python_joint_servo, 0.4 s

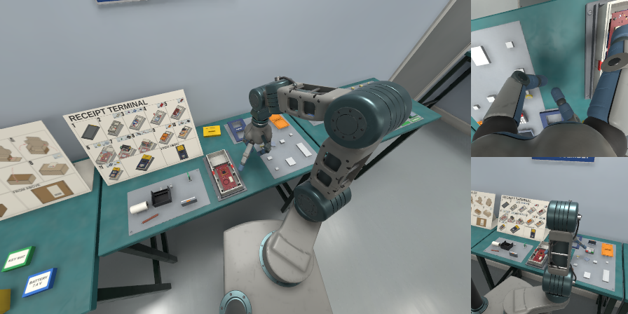R joints 38 -65 2 119 -2 61 -25, 456 43 70, -3 0 -100, 59 81 -1, 17, tips 0 -18 157, 124 0 138, 0 18 157, -124 0 138. Torso joints 477. Base. Camera 13 159 636, 59 -4 -81, -6 -100 0
arm.servo_j([0.661, -1.138, 0.029, 2.075, -0.036, 1.062, -0.429])
arm.gripper.move(0.017)
arm.move_thumb(0.000, -0.018, 0.157)
arm.move_index(0.124, 0.000, 0.138)
arm.move_middle(0.000, 0.018, 0.157)
arm.move_ring(-0.124, 0.000, 0.138)
torso.move(0.477)
base.move(0.000, 0.000, 0.000)

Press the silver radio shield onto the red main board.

arm.servo_j([0.739, -0.968, 0.227, 1.829, -0.024, 1.128, -1.067])
arm.move_index(0.123, 0.000, 0.139)
